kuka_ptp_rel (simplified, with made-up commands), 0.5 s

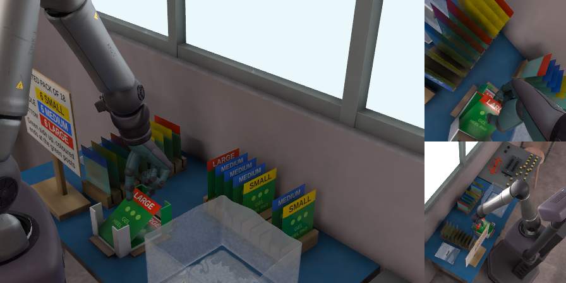R joints -30 26 1 123 -23 24 36, 362 165 78, -40 -20 -90, 88 19 -43, 17, tips 15 24 124, 15 70 125, 7 43 70, -10 41 60, -22 40 54. Torso joints 683. Base. Camera 51 -711 707, 43 77 -48, 87 -49 1

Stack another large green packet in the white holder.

PTP_REL {A1 -11.88, A2 7.47, A3 -11.84, A4 0.55, A5 -6.91, A6 -10.91, A7 9.78}
GRIP(14.8)
SET_thumb({thumb_x 0.7, thumb_y 1.3, thumb_z -0.4})
SET_index({index_x 0.3, index_y -3.1, index_z 0.1})
SET_middle({middle_x -0.7, middle_y -0.9, middle_z 3.1})
SET_ring({ring_x 0.1, ring_y 0.2, ring_z 2.7})
SET_little({little_x 0.8, little_y -1.2, little_z 5.9})
